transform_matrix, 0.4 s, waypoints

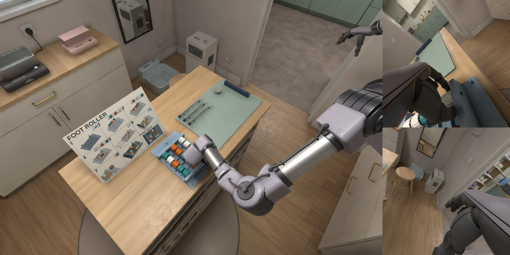R 487 -386 1201, 0 0 -100, 100 0 0, 96, tips 15 -12 123, 26 105 124, 5 106 125, -16 106 122, -40 102 103. L 333 496 890, 14 7 -99, -56 83 -2, 18, tips 15 -23 124, 22 -68 126, 5 -44 66, -12 -42 59, -28 -39 53. Base. Camera -110 738 1837, 54 -22 -81, -37 -93 0
right matrix: 0.000 1.000 0.000 0.487 1.000 0.000 0.000 -0.386 0.000 0.000 -1.000 1.201; gripper: 0.096; thumb: 0.015 -0.012 0.123; index: 0.026 0.105 0.124; middle: 0.005 0.106 0.125; ring: -0.016 0.106 0.122; little: -0.040 0.102 0.103
left matrix: -0.819 -0.555 0.142 0.333 -0.552 0.831 0.066 0.496 -0.154 -0.024 -0.988 0.890; gripper: 0.018; thumb: 0.015 -0.023 0.124; index: 0.022 -0.068 0.126; middle: 0.005 -0.044 0.066; ring: -0.012 -0.042 0.059; little: -0.028 -0.039 0.053
base: 0.000 0.000 0.000

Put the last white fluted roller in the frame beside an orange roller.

left matrix: -0.819 -0.556 0.142 0.335 -0.552 0.831 0.066 0.497 -0.155 -0.024 -0.988 0.890; gripper: 0.003; thumb: 0.015 -0.029 0.123; index: 0.021 -0.062 0.125; middle: 0.005 -0.044 0.067; ring: -0.012 -0.042 0.058; little: -0.028 -0.039 0.054
